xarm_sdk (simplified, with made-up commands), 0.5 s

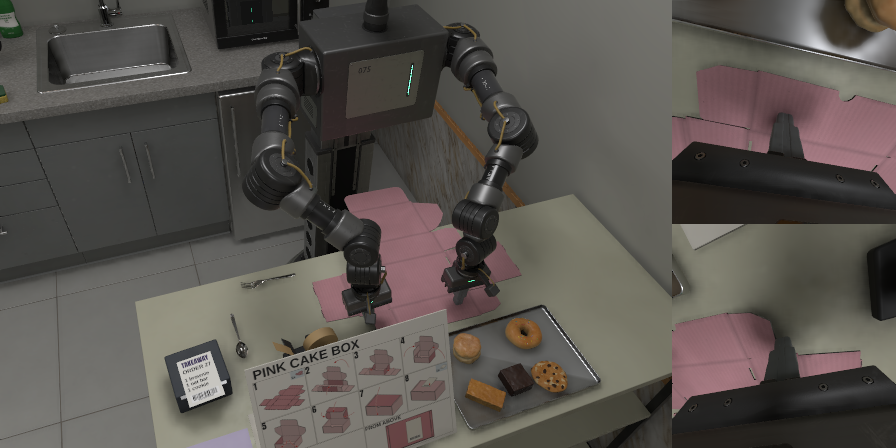R 569 -217 28, 1 15 -99, -9 -99 -15, 0. L 592 35 15, 0 0 -100, -8 -100 0, 0. Base. Camera 1263 -662 1194, -63 31 -71, 39 92 5
right.set_servo_cartesian([569.3, -217.1, 27.6, -171.6, 0.0, -5.2])
right.set_gripper_position(0)
left.set_servo_cartesian([592.0, 34.6, 14.9, -179.9, -0.1, -4.6])
left.set_gripper_position(0)
base.move(0.0, 0.0, 0.0)

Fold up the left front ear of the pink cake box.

right.set_servo_cartesian([573.5, -186.2, 50.4, -150.7, 0.1, -4.9])
left.set_servo_cartesian([591.6, 33.5, 9.0, -180.1, 0.0, -4.5])
base.move(-0.1, 0.0, 0.0)
